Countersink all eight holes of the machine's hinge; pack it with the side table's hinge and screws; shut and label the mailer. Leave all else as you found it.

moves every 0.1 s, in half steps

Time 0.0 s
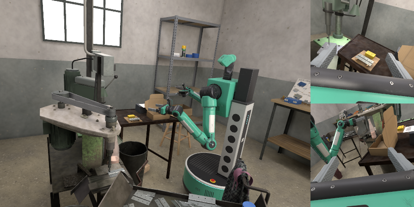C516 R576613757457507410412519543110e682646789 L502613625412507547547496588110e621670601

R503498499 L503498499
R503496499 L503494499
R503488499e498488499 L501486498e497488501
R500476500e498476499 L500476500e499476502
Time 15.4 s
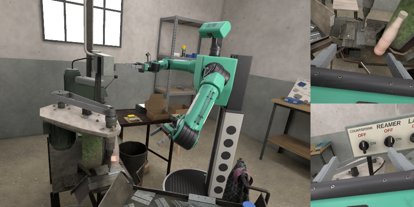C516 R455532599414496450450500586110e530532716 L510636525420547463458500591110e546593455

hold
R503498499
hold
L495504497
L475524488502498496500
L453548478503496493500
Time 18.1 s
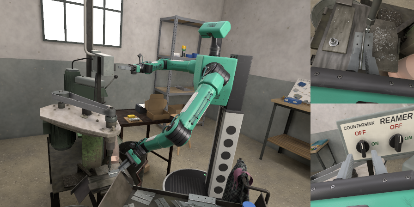C516 R441536591413500451451500587040e521533706 L462681503431561461450500587014e538593461

R459498478 L506508492
R464498478 L508502488
R476498484 L510500485
R486498491 L510500487
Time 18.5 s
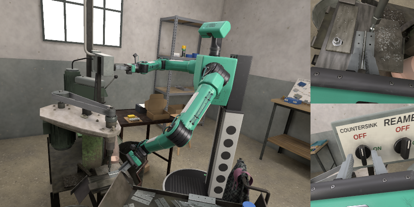C516 R433536587413500451451500587040e516533701 L463683501431561461450500587014e539592460

R495496497 L509500491
R500498500500500500469 L504502497
R502498501 L502506501
L502510501
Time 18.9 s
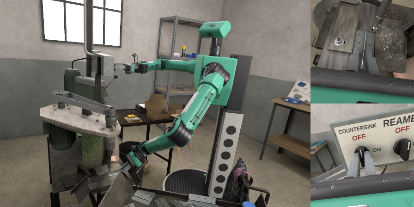C516 R432536587413500451451501587011e516533700 L464683500431561461450500587014e539592460

hold
hold
L503504499
L503506499
L503508499
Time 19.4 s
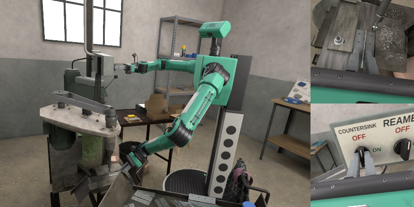C516 R432536587413500451451501587011e516533700 L464684500431560461450500587014e539593461

hold
hold
R504498497480500491500 L504492497
R504498497458500478500 L506478501
R504500497437500465500 L514472507
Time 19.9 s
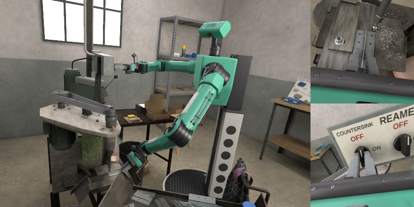C516 R432536587413500451451512586011e516537700 L464683501431561461450500587014e540592460

R504500495425500458500 L528482516500500500486
R504500495418500454500 L533498518e500504504
R505500494416500453500 L528508516
R506500492414502452500e508578475 L515512511
